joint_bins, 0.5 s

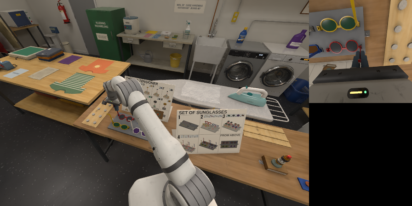R joints -23 62 60 1 58 55, 706 278 939, -1 1 -100, 53 85 0, 3. Torso joints 601. Base. Head -13 44. Camera 4 132 1637, 70 -16 -69, -22 -97 0

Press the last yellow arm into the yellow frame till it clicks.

128 124 129 128 131 128 37 128 128 128 128 128 128
